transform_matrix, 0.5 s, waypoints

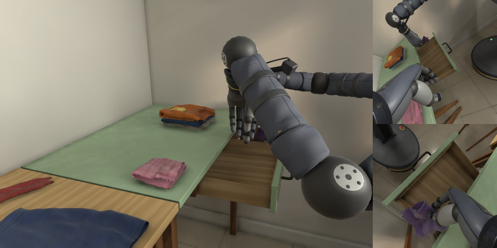R 569 -245 826, 5 -53 -85, -9 84 -53, 3, tips 17 35 125, 21 53 126, 9 53 127, -13 47 122, -27 49 109. L 521 172 952, -1 17 -99, -6 98 17, 30, tips 15 -24 125, 21 -69 125, 4 -69 125, -12 -70 121, -28 -71 110. Base. Camera 404 824 1201, 38 -87 -31, -92 -39 -4
right matrix: -0.995 -0.088 0.053 0.569 -0.103 0.841 -0.531 -0.245 0.003 -0.533 -0.846 0.826; gripper: 0.003; thumb: 0.017 0.035 0.125; index: 0.021 0.053 0.126; middle: 0.009 0.053 0.127; ring: -0.013 0.047 0.122; little: -0.027 0.049 0.109
left matrix: -0.998 -0.062 -0.013 0.521 -0.064 0.984 0.168 0.172 0.003 0.169 -0.986 0.952; gripper: 0.030; thumb: 0.015 -0.024 0.125; index: 0.021 -0.069 0.125; middle: 0.004 -0.069 0.125; ring: -0.012 -0.070 0.121; little: -0.028 -0.071 0.110
base: 0.000 0.000 0.000

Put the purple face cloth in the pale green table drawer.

right matrix: -0.998 -0.052 0.041 0.571 -0.066 0.779 -0.624 -0.175 0.001 -0.625 -0.781 0.758; gripper: 0.000; thumb: 0.021 0.079 0.101; index: 0.019 0.027 0.113; middle: 0.005 0.039 0.119; ring: -0.012 0.047 0.122
